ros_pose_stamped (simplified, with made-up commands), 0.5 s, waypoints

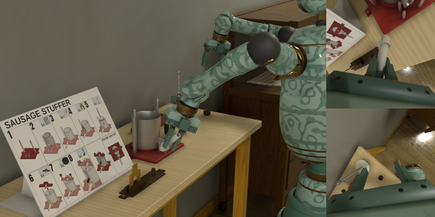R 630 -51 195, 23 13 -96, -39 -90 -21, 71. L 242 597 92, 25 30 -92, -47 -79 -39, 19. Base. Camera -857 1685 727, 69 -66 -31, -69 -72 0
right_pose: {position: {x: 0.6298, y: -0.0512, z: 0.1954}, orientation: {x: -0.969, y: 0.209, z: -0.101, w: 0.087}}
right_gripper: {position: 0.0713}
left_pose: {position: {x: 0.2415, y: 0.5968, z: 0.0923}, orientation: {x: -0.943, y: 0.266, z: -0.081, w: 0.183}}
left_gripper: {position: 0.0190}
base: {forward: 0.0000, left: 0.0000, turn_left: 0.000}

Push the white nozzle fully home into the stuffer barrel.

right_pose: {position: {x: 0.6300, y: -0.0514, z: 0.1954}, orientation: {x: -0.969, y: 0.209, z: -0.101, w: 0.087}}
left_pose: {position: {x: 0.2510, y: 0.5380, z: 0.0584}, orientation: {x: -0.958, y: 0.021, z: -0.277, w: 0.069}}
left_gripper: {position: 0.0001}
base: {forward: 0.0000, left: -0.0001, turn_left: 0.000}
